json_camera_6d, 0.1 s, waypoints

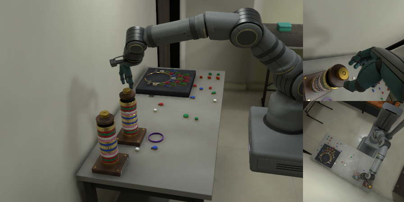R -85 -62 1114, 4 88 48, -34 -44 83, 37, tips 7 15 104, 21 62 105, 4 67 106. Base. Camera 709, -4 -88 -48
{"arm": {"position": [-0.085, -0.062, 1.114], "rotation": [-0.939, 0.196, -0.282, -0.342, -0.438, 0.831], "gripper": 0.037, "thumb": [0.007, 0.015, 0.104], "index": [0.021, 0.062, 0.105], "middle": [0.004, 0.067, 0.106]}, "base": [0.000, 0.000, 0.000]}

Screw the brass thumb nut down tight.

{"arm": {"position": [-0.037, -0.105, 1.078], "rotation": [-0.938, 0.198, -0.283, -0.343, -0.437, 0.832], "gripper": 0.061, "thumb": [0.012, 0.002, 0.104], "index": [0.018, 0.075, 0.105], "middle": [0.004, 0.076, 0.106]}, "base": [0.000, 0.000, 0.000]}
